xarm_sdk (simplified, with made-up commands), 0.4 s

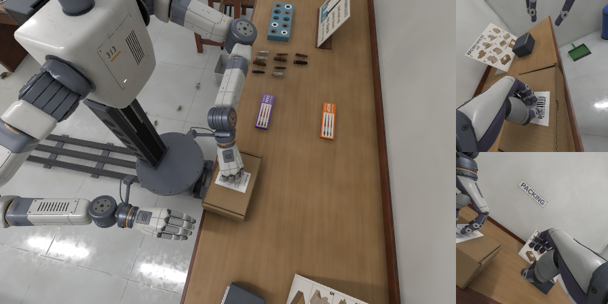R 451 -356 967, 68 15 -72, 70 16 69, 51, tips 15 14 124, 21 80 125, 4 80 125, -13 80 122, -28 83 109. L 497 -145 894, 1 -2 -100, -55 83 -2, 13, tips 15 -33 125, 21 -61 125, 4 -61 126, -12 -61 122, -28 -63 109. Base. Camera 629 -393 1676, -18 38 -90, 93 38 -3
right.set_servo_cartesian([450.6, -355.7, 967.3, 136.3, 0.3, 102.5])
right.set_gripper_position(455)
right.move_thumb(14.8, 13.8, 124.3)
right.move_index(21.1, 80.2, 125.4)
right.move_middle(4.0, 80.2, 125.2)
right.move_ring(-12.6, 80.4, 121.6)
right.move_little(-27.6, 82.7, 109.2)
left.set_servo_cartesian([496.9, -145.4, 894.1, -178.9, -0.1, -146.6])
left.set_gripper_position(117)
left.move_thumb(14.6, -32.5, 124.7)
left.move_index(20.8, -60.8, 125.1)
left.move_middle(4.3, -60.7, 125.7)
left.move_ring(-12.3, -61.4, 121.7)
left.move_little(-27.7, -63.3, 109.3)
base.move(0.0, 0.0, 0.0)

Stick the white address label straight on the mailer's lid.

right.set_servo_cartesian([451.8, -367.9, 971.4, 137.9, -0.2, 103.0])
right.set_gripper_position(461)
right.move_thumb(15.0, 13.7, 124.2)
right.move_index(21.0, 80.6, 125.4)
right.move_middle(4.1, 80.9, 125.2)
right.move_ring(-12.6, 80.7, 121.6)
right.move_little(-27.6, 83.0, 109.2)
left.set_servo_cartesian([480.6, -145.6, 887.0, -179.0, -0.2, -146.6])
left.set_gripper_position(123)
left.move_thumb(14.8, -32.5, 125.0)
left.move_index(20.5, -61.9, 125.7)
left.move_middle(4.3, -61.0, 125.8)
left.move_ring(-12.3, -62.4, 121.7)
left.move_little(-27.7, -63.5, 109.3)
base.move(-0.1, 0.0, 0.0)
